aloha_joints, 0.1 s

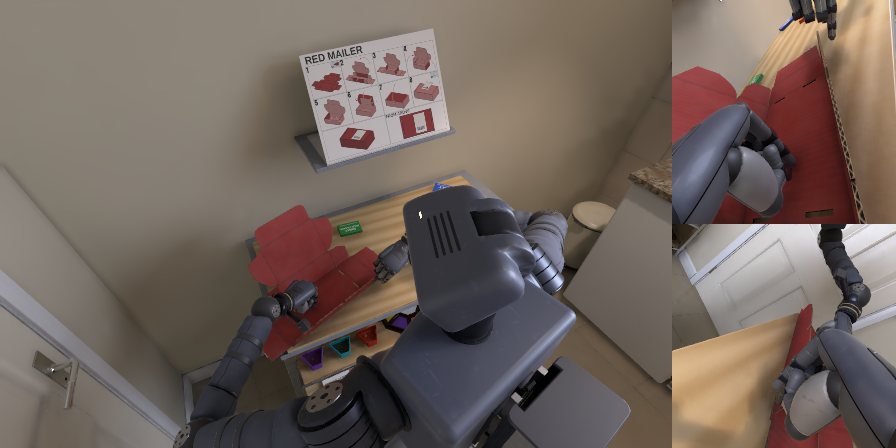R joints 32 66 -51 114 112 -50 -88, 408 -171 50, 26 32 -91, -26 93 25, 0, tips 21 44 80, 17 48 125, 6 44 74, -10 40 66, -22 38 60. L joints 44 43 -64 105 76 -40 -24, 488 45 27, 10 -26 -96, -33 90 -27, 0, tips 21 -44 80, 18 -46 123, 6 -44 74, -10 -40 66, -22 -39 59. Torso joints 728. Base. Camera -90 298 940, 62 -39 -69, -59 -81 -7
[0.775, 0.748, -1.117, 1.831, 1.331, -0.701, -0.423, 0.00, 0.021, -0.044, 0.080, 0.018, -0.046, 0.123, 0.006, -0.044, 0.074, -0.010, -0.040, 0.066, -0.022, -0.039, 0.059, 0.556, 1.152, -0.898, 1.996, 1.961, -0.866, -1.543, 0.00, 0.021, 0.044, 0.080, 0.017, 0.048, 0.125, 0.006, 0.044, 0.074, -0.010, 0.040, 0.066, -0.022, 0.038, 0.060, 0.728, 0.000, 0.000, 0.000]

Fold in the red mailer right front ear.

[0.766, 0.741, -1.128, 1.809, 1.329, -0.701, -0.438, 0.00, 0.021, -0.044, 0.080, 0.018, -0.043, 0.123, 0.006, -0.044, 0.074, -0.010, -0.040, 0.067, -0.022, -0.039, 0.060, 0.584, 1.092, -0.897, 1.906, 1.958, -0.885, -1.511, 0.00, 0.021, 0.044, 0.080, 0.017, 0.048, 0.125, 0.006, 0.043, 0.074, -0.010, 0.041, 0.066, -0.022, 0.038, 0.061, 0.727, 0.000, 0.000, 0.000]
